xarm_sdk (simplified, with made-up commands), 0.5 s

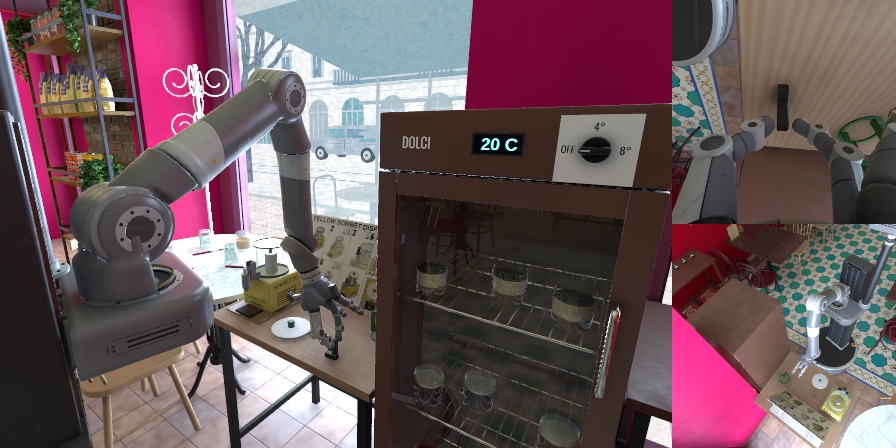R 532 76 64, 17 -30 -94, 92 39 4, 22, tips 0 -24 176, 30 124 157, 0 21 178, -30 125 157. Base. Camera -32 -650 639, 60 76 -26, 78 -62 -1
arm.set_servo_cartesian([531.6, 76.3, 64.2, 177.6, 20.1, 112.1])
arm.set_gripper_position(121)
arm.move_thumb(0.0, -24.0, 175.8)
arm.move_index(30.3, 124.4, 157.3)
arm.move_middle(0.0, 20.9, 178.4)
arm.move_ring(-30.3, 124.8, 156.7)
base.move(0.0, 0.0, 0.0)

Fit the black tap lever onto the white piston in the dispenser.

arm.set_servo_cartesian([532.1, 75.8, 60.3, 177.5, 20.1, 112.1])
arm.set_gripper_position(0)
arm.move_thumb(0.0, -15.8, 174.4)
arm.move_index(30.3, 123.5, 157.9)
arm.move_middle(0.0, 8.6, 175.2)
arm.move_ring(-30.3, 123.4, 158.1)
